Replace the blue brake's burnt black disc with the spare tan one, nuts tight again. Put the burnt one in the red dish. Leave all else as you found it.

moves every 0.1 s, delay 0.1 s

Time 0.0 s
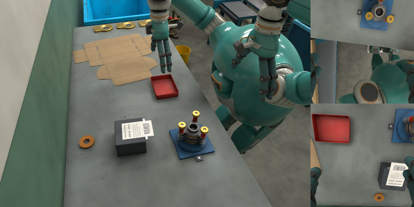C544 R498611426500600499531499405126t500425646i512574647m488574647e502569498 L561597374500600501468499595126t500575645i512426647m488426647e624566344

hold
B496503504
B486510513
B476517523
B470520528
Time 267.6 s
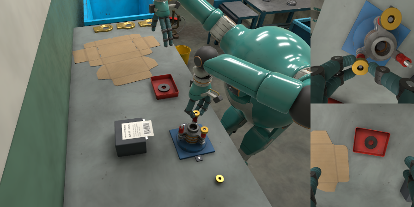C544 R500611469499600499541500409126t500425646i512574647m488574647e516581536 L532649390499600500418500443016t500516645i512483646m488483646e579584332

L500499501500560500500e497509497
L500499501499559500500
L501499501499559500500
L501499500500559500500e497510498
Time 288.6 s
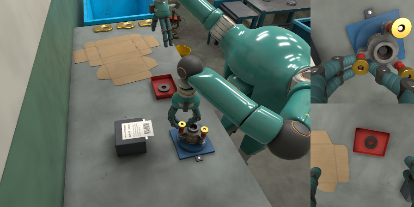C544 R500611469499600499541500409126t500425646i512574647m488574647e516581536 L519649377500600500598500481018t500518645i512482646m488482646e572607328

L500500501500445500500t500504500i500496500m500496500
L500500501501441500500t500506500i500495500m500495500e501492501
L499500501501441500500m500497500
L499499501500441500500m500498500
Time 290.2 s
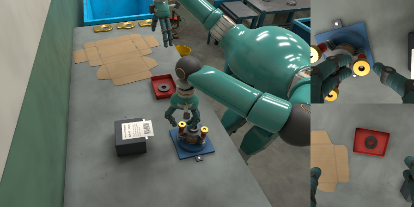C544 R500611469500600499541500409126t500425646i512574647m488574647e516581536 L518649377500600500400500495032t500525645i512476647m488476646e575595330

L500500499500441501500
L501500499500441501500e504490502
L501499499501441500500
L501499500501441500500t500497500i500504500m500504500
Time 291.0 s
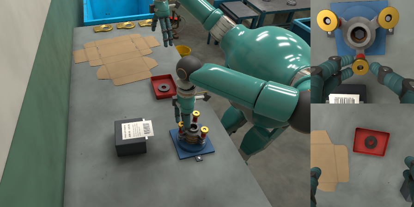C544 R500611469499600499541500409126t500425646i512574647m488574647e516581536 L518649376500600500525500403022t500519645i512480647m488479646e578587332

L500500500t500502500m500501500
Lt500492497i500505498m500505498
L500500499500504500500t500482493i500511495m500511496
L500500499500525500500t500477489i500517492m500517493
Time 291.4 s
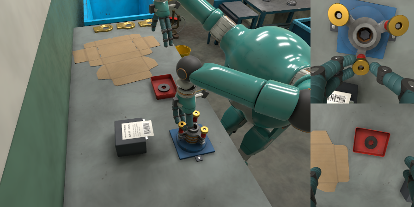C544 R500611469499600499541500409126t500425646i512574647m488574647e516582536 L518649377500600500535500406020t500519645i512482647m488481646e578586332

L499500500500547500500t500479491
L499500501500557500500i500518493m500517494
L499499501499559499500t500480491
L499499501499559499500e496506500
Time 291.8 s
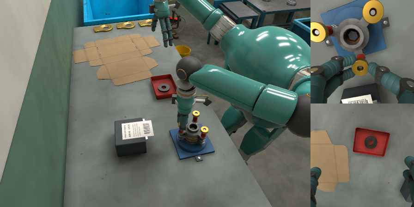C544 R500611469499600499541500409126t500425646i512574647m488574647e516582536 L518649376500600501477501403016t500516644i512483646m488482646e577590331

L500500501500559500500i500517494
L500500501500559500500
L500500501499559500500
L501500501499559499500
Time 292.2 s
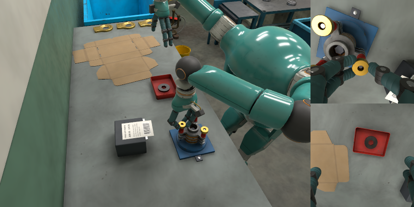C544 R500611469499600499541500409126t500425646i512574647m488574647e516581536 L517649377500600500410500457016t500517645i512483646m488483646e575593330

L501500501500560499500e498506499
L501500501500560499500
L501500501500559500500
L502500501500559500500
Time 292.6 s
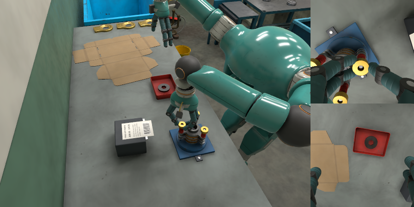C544 R500611469500600499541500409126t500425646i512574647m488574647e516582536 L517649377500600500410500545016t500517645i512484646m488483646e574597329

L502500500499559500500e499505499
L502500500499559499500
L502500500499559499500
L502500499500559499500
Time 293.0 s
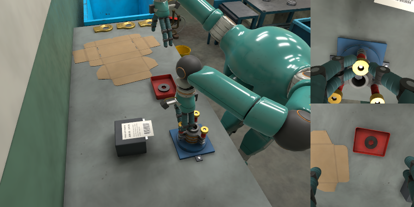C544 R500611469500600499541500409126t500425646i512574647m488574647e516582536 L518649377500600500479500598016t500517645i512483646m488483646e573600329

L502500499500559499500e500506498
L502500499499559500500
L502500498499559500500
L501500498500559499500
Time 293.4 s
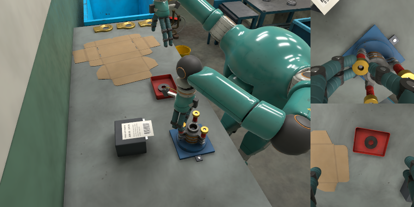C544 R500611469499600499541500409126t500425646i512574647m488574647e516582536 L518649377500600500563500578016t500517645i512483646m488483646e573603328

L501500498500559499500t500484493i500513495m500512496e500504499
L501500498499559500500t500494498i500504499m500504499
L500500498499551500500t500501500i500499500m500499500
L500500499500509499500t500502500i500498500m500498500
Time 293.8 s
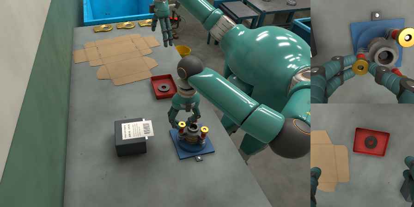C544 R500611469499600499541500409126t500425646i512574647m488574647e516581536 L519649377500600500600500499017t500517645i512483647m488482646e573606328

L500500500500465500500t500503500i500497500m500497500
L500500500500445501500t500504500i500496500m500497500e502493500
L500500501501441501500t500506500i500495500m500495500
L499500501501441500500m500497500
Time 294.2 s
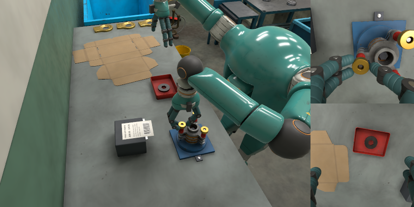C544 R500611469500600499541500409126t500425646i512574647m488574647e516582536 L519649377500600500596500527024t500520645i512479647m488479647e573605328

L499500501500441500500m500498500e500492502
L499500501500441500500
L499500501500441501500
L499501500501441501500e503491501
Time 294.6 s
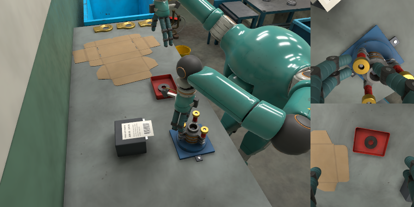C544 R500611469499600499541500409126t500425646i512574647m488574647e516581536 L518649377500600500539500592032t500525645i512475647m488476647e573602328

L499499500501441501500
L499499499500441500500
L499500499500441500500
L500500500500441501500
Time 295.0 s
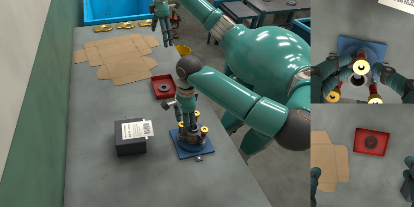C544 R500611469499600499541500409126t500425646i512574647m488574647e516581536 L518649377500600500452500588032t500525645i512475647m488476647e574599329

L500500499500441501500e504490501
L500500499501441500500
L500500499501441500500
L500500499500441501500
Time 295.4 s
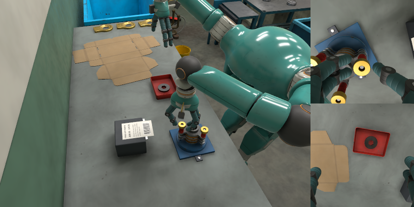C544 R500611469500600499541500409126t500425646i512574647m488574647e516582536 L518649377500600500402500517032t500525645i512475647m488476647e575596329

L500500499500441501500e503490502
L500500499500441500500
L501500499500441500500
L501500500500441501500
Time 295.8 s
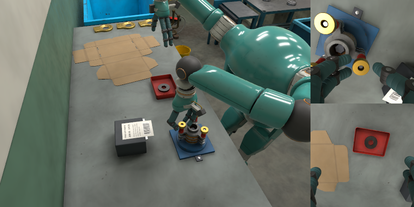C544 R500611469499600499541500409126t500425646i512574647m488574647e516581536 L518649376500600500425500434032t500525645i512475647m488476647e576592330

L501500500501441501500t500497501i500505500m500504500e504490502
L501500499501441500500t500491501i500506500m500505500
L501499500500445500500t500496501m500505500
L500500500500466500500t500494500i500506500m500505500
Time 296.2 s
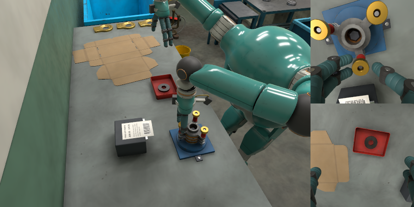C544 R500611469499600499541500409126t500425646i512574647m488574647e516581536 L518649376500600500505500400027t500522646i512478647m488478647e577588331

L500500500500488500500i500505500m500505500
Lt500494498i500504499m500504499
Lt500486494i500510496m500510496
L500500499500504500500t500479490i500516493m500516493
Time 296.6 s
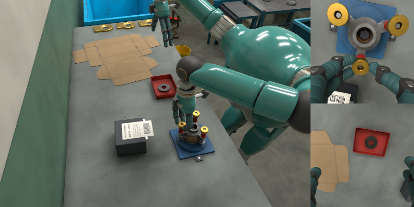C544 R500611469499600499541500409126t500425646i512574647m488574647e516581536 L518649376500600500535500406020t500518646i512482647m488481647e577587332

L500500500500525500500t500481491m500515494
L499500500500547500500t500479490i500517493m500516493e499505498
L499500500500557500500
L499499500499559500500m500516494
